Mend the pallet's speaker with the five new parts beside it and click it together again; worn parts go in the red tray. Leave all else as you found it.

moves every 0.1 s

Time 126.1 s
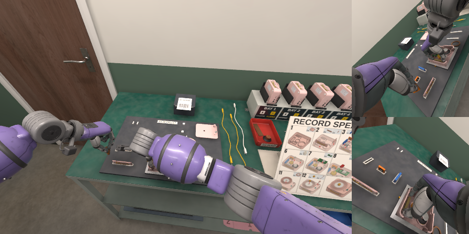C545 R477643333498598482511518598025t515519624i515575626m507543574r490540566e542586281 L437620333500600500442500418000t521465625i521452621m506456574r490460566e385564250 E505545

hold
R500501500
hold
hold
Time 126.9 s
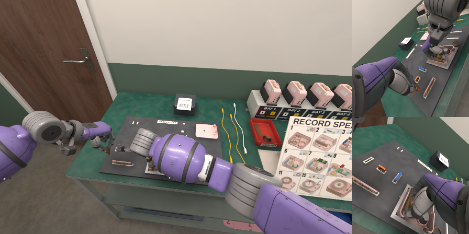C545 R477644333498598482511518598023t515519624i515570626m507543574r490540566e542585281 L437620333500600500442499418000t521465625i521452621m506456574r490460566e385564250 E505545

Rt500502500i500498500
Rt501508499i501493498m500500499r500500499
Rt501514498i501488497m500500497r500500497
Rt501515497i502485496
Rt501510498i501490497m500500497r500500497
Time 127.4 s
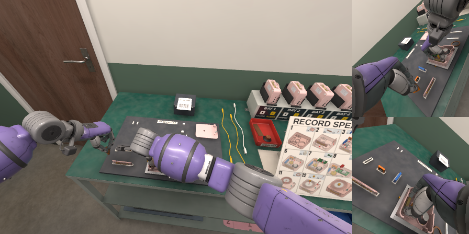C545 R477643333498598482511518598016t515524624i515567625m507543571r490540563e542585282 L437620333500600500442499418000t521465625i521452621m506456574r490460566e385564250 E505545

Rt501510498i502488497m500500497r500500497
R500500500t501512498m500500497e502496503
R500498500t501513497i502487497m500500497r500500497e503494506
R500497500e503494506
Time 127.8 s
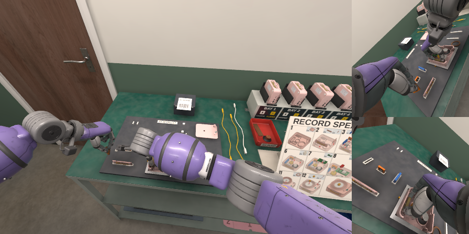C545 R477643333498598482511518598016t515524624i516566625m507543567r490540559e543584283 L437621333500600500442499418000t521465625i521452621m506456574r490460566e385564250 E505545

R500496499m500500497r500501497e503494506
R500494500e503493506
R500492500e503492506
R500489500m500501498r500501499e504492507
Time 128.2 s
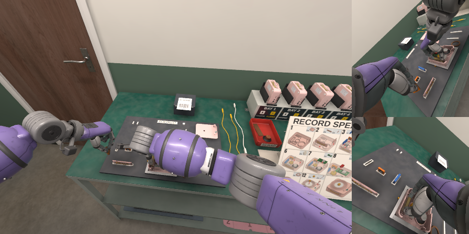C545 R477640333498598482511518598016t515524624i516566625m507543565r490541557e544581285 L437620333500600500442500418000t521465625i521452621m506456574r490460566e385564250 E505545

R500483500e504492507
R500479500e504492507
R500482500
hold
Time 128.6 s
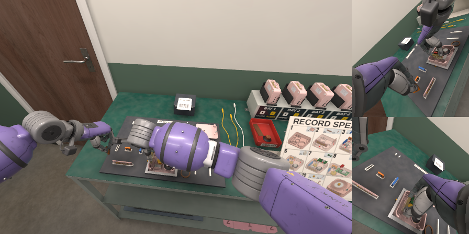C545 R477633333498598482511518598016t514524624i516566625m507544563r490542556e546578288 L437620333500600500442500418000t521465625i521452621m506456574r490460566e385564250 E505545

hold
Rt502514497m500501499r500501499
hold
B500500505
B500500517
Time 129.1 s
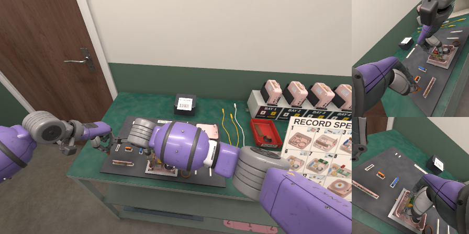C545 R477633333498598482511518598017t515524624i516565625m507545562r490543555e546578288 L437620333500600500442499418000t521465625i521452621m506456574r490460566e385564250 E505545

B500501532
B500501545
B500501557
B500501567
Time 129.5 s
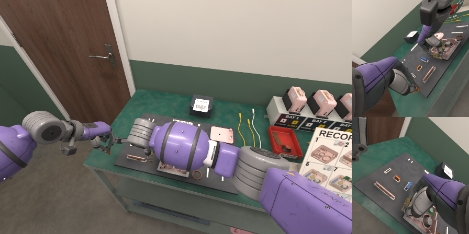C545 R477633333498598482511518598017t515524624i516565625m507545562r490543555e546578288 L437620333500600500442500418000t521465625i521452621m506456574r490460566e385564250 E505545

B500501575
B500501577
Rt503514497 B500501579
B500501577
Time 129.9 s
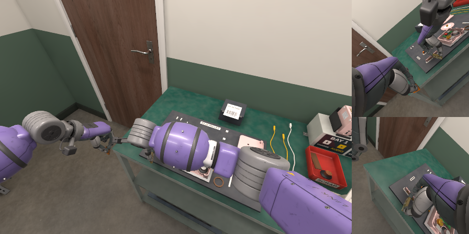C545 R477633333498598482511518598017t515524624i516565625m507545562r490543555e547578287 L437620333500600500442500418000t521465625i521452621m506456574r490460566e386564253 E505545

B500501574
B501501565
B501501554
B500501542
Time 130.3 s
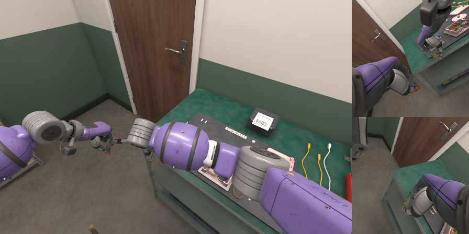C545 R477633333498598482511518598017t516524624i516565625m507545562r490543555e547578287 L437620333500600500442500418000t521465625i521452621m506456574r490460566e386564252 E505545

B500500529
B500500515
hold
hold
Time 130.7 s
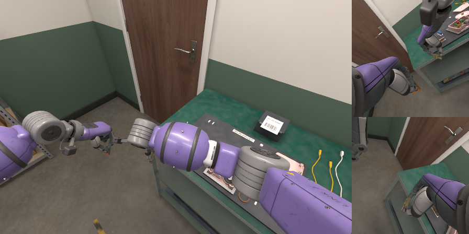C545 R477633333498598482511518598017t516524624i516565625m507545562r490543555e545578288 L437620333500600500442500418000t521465625i521452621m506456574r490460566e385564250 E505545

hold
hold
R514490496
R530480493
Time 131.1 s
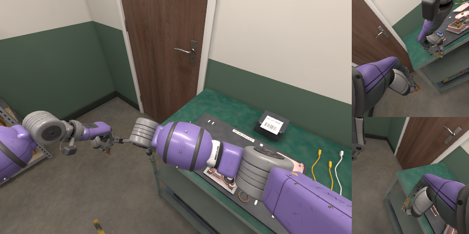C545 R481631332498598482511518598017t516524624i516565625m507545562r490543555e548578288 L437620333500600500442500418000t521465625i521452621m506456574r490460566e385564250 E505545

R547471490
R556470487500502500500e556494496
R565478484501509498500e556495491
R567488484501516496500e550498485
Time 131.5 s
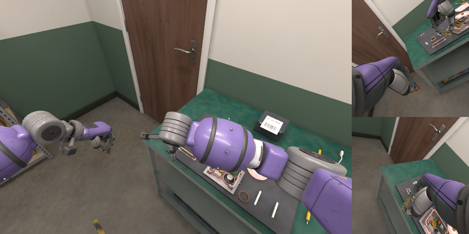C545 R500621328497599484516517597017t516524624i516565625m507545562r490543555e569577286 L437620333500600500442500418000t521465625i521452621m506456574r490460566e385564250 E505545

R569496483501520494500e546500480
R570498484502521494500e544499477
R572500484502521494500e544497473
R572501484502521494500e543495471
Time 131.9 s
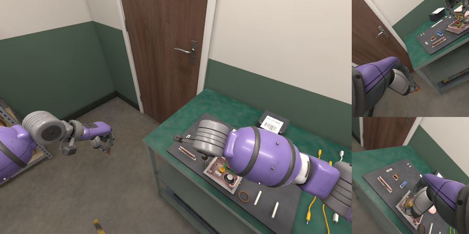C545 R529620322500599487544512589017t516524624i516565625m507545562r490543555e588576277 L437620333500600500442500418000t521465625i521452621m506456574r490460566e385564250 E505545

R570500484502521494500e540492470
R569501484502521494500e539490469
R570500484503521494500e537486468
R569501484503521495500e534484467
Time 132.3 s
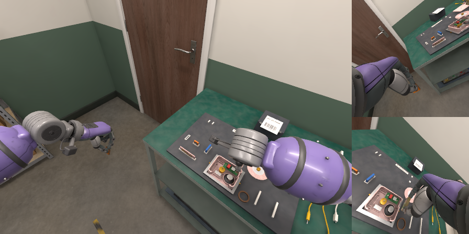C545 R558620316504599490569504572017t516524624i516565625m507545562r490543555e604572264 L437621333500600500442500418000t521465625i521452621m506456574r490460566e385564250 E505545

R569500485503521495500e531482467
R571500484502521495500e529479467
R569501484502520494500e525478469
R570500484502521494500e522477471
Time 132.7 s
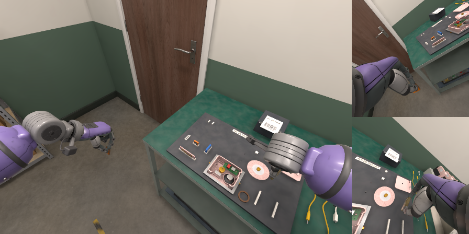C545 R586621309508599492587497550017t516524624i516565625m507545562r490543555e616564251 L437621333500600500442500418000t521465625i521452621m506456574r490460566e385564250 E505545

R570500485503521494500e519476473
R569501485503520495500
R570500485503520495500
R569500485502521495500
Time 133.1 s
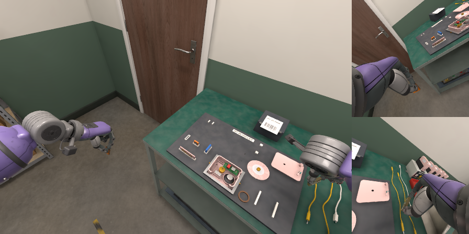C545 R615621303513599493597489522017t516524624i516565625m507545562r490543555e623554240 L437620333500600500442500418000t521465625i521452621m506456574r490460566e385564250 E505545

R569500485503521494500
R570500485503521494500
R570500484503520494500
R569500484502520495500t500514496i501489497
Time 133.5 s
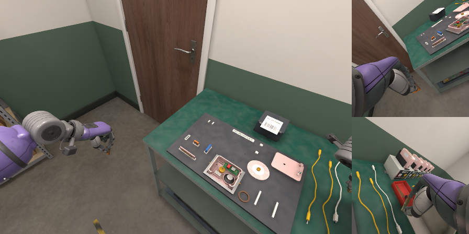C545 R648621296519598492597480489017t516524624i516565625m507545562r490543555e625549235 L437620333500600500442500418000t521465625i521452621m506456574r490460566e385564250 E505545

R568500485503521495500
R568502486503520495500
R562515487502516495500e495513513
R554530487501512496500e491521519
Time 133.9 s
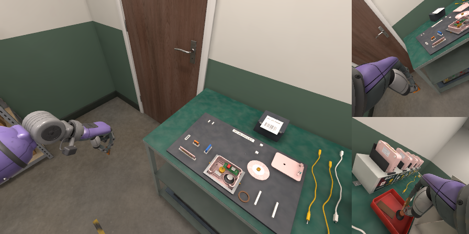C545 R675624290522597489590476463017t515524624i515565625m507545562r490543555e625550237 L437620332500600500442499418000t521465625i521452621m506456574r490460566e385564250 E505545

R535543491501507497500
R517546496
R505544499
R500500500500500500500 L500500500
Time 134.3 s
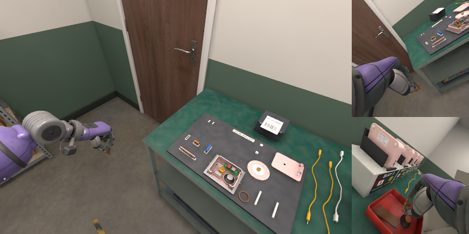C545 R682634288523597489587474459017t515524624i515565625m507545562r490543555e621559243 L437620333500600500442499418000t521465625i521452621m506456574r490460566e385564250 E505545

hold
hold
hold
hold
R498497508497503497500
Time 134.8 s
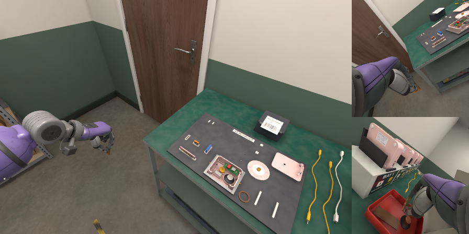C545 R683634288524597489587474458017t515524624i515565625m507545562r490543555e621559243 L437620333500600500442499418000t521465625i521452621m506456574r490460566e385564250 E505545

R498494513496506494500
R497508512496504496500
R505517502t503514497
R503524498
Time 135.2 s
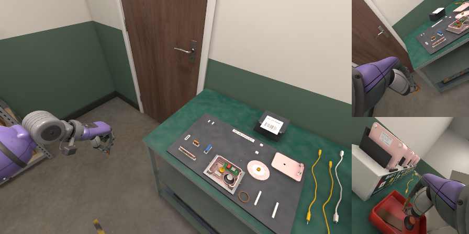C545 R683637290528595484583468455017t515524624i515565625m507545562r490543555e616564251 L437620332499600500442499418000t521465625i521452621m506456574r490460566e385564250 E505545

R501522498
R499519501
R500516501
R500510501
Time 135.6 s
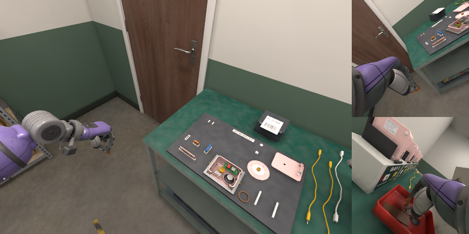C545 R683644291528595484583468455017t516524624i515566625m507545562r490543555e611569256 L437620333499600500442499418000t521465625i521452621m506456574r490460566e385564250 E505545

hold
hold
hold
Rt500510498i501491498
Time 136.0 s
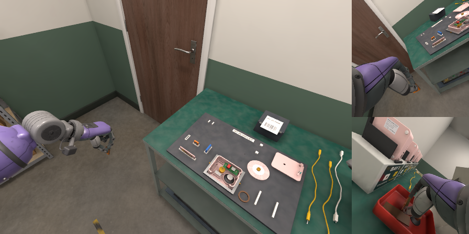C545 R684644291528595484583468455017t516524624i515566625m507545562r490543555e611569257 L437620333500600500442500418000t521465625i521452621m506456574r490460566e385564250 E505545

Rt500503499i500497499
Rt500499500i500501500
Rt501498500
Rt501497500i501501500
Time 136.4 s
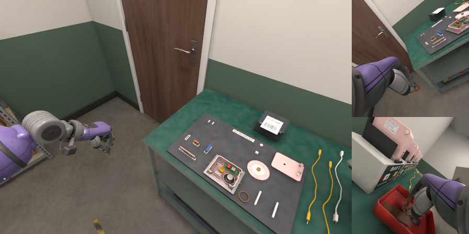C545 R684644291528595484583468455018t515523624i515567625m507545562r490543555e611569257 L437620333500600500442500418000t521465625i521452621m506456574r490460566e385564250 E505545

Ri500502500
Rt500494500i500506500m500499502r500499502
Ri500506500m500499506r500499505
Ri500505500r500497506
